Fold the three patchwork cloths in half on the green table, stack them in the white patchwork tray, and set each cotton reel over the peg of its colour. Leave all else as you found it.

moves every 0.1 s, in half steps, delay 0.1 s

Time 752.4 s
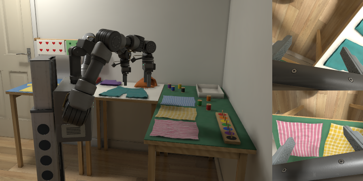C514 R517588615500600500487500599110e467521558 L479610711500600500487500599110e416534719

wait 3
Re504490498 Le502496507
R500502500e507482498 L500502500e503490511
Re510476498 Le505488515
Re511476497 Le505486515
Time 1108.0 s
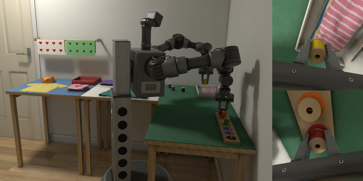C514 R640641637500600500401500515030e624544585 L642621766500600500600500500031e584536780

hold
hold
R499502499500500500520
hold
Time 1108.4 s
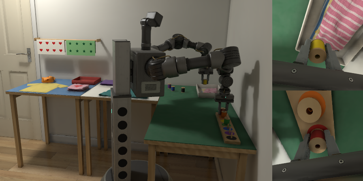C514 R640641637500600500401500515030e624544585 L642621766500600500600500500031e584536780

hold
R500498500
R500484500
R500470500
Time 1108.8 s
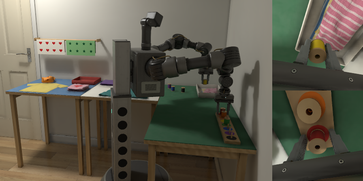C514 R640641637500600500401500515050e624544585 L642621766500600500600500500031e584536780

R499452501
R500440500499498501500
R497434497e486452495
R494436492e482450490 L499500499
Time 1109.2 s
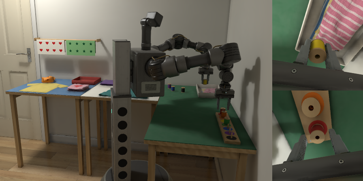C514 R640631637500600500401500514050e622537584 L642621766500600500600500500031e584536780

R486442480500496500500 L497500489500496500500
R477452466500492500500 L494500476500494500500
R470466455500488500500 L492500458500490500500
R466478448500486500500 L490500448500488500500
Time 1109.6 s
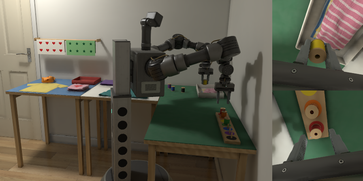C514 R636621632500600500400500510050e618530578 L641621762501600500600499504031e584536779

R466484445500486500500 L490500443500486500500
R463486446500486500500 L490502443500486500500e507490483
R463484446499488501500 L489502440499486501500e507482477
R463486446499488501500 L488502441499486501500
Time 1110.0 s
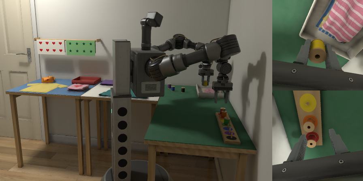C514 R629618622500600500400500501050e613528566 L639621751500600500599500513031e586534776

R464486444499488501500 L488500441500484500500
R464486447500486500500 L487502443500484500500
R464484447500486500500 L487502443500486500500
R463484446501486501500 L488502441499486501500
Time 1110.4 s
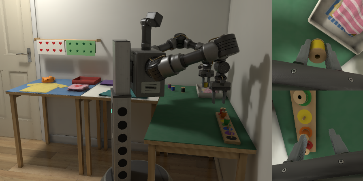C514 R622615611500600500400500492050e607527555 L637622740500600500597500523031e588534772

R463486446499488501500e461492444 L490502443500486500500
R464486447499488501500e457486451 L488502441500484500500e512490471
R472488456500490500500e462482464 L490502443500486500500e509482465
R478490470500492500500e470484473 L490500443497486500500e511486464
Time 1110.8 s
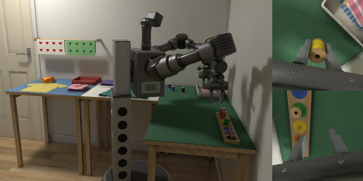C514 R616613602500600500401500485050e601526548 L635622730500600501595500532031e590534768

R488496484e484490488 L488500441497486500500
L488502444500484500500
L490504443500484500500
L490502443500486500500
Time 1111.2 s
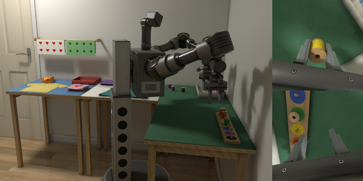C514 R614612599500600500402500482050e597524544 L633622719500600500591500541031e592533762

L488502441500486500500
L488500444500486500500
L490502454500488500500
L494500468500492500500
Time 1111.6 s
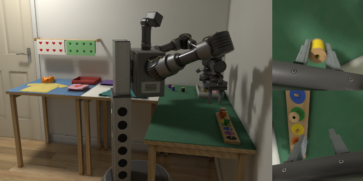C514 R614612599500600500402500482050e597524544 L630623708500600500587500549031e595534755

L496500483
hold
L499500499
hold
hold
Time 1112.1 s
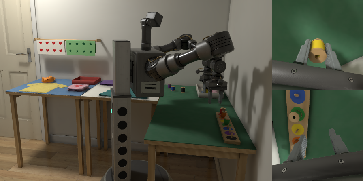C514 R614612599500600500402500482050e597524544 L630623705500600500586500551031e596534752

B500500499
B500500497
hold
B500500498
B500500498
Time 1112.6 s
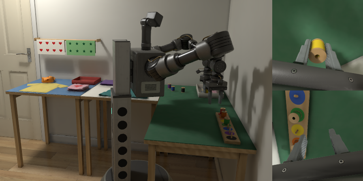C514 R613612599500600500401500483050e596524544 L630623704500600500586500551031e596534752

B500500497
B500500495
B500500494
B500500492
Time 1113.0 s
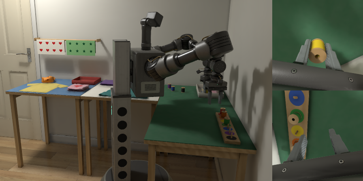C514 R613612597500600500401500484050e595524542 L630623703500600500587500550031e598534751

B500500491
B500500490
B500500489
B500500487
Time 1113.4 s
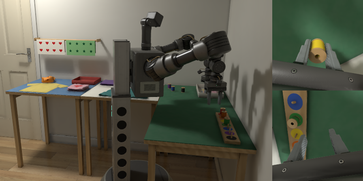C514 R611612594500600500401500487050e591524540 L632623699500600500588500547031e600534748

B500500486
B500500485
B500500484
B500500483
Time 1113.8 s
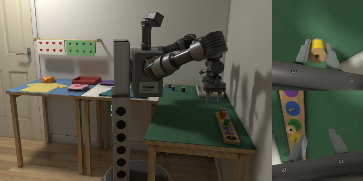C514 R608612590500600500400500491050e588524537 L633623694500600500590500544031e603534745

B500500482
B500500482
B500500482
B500500482
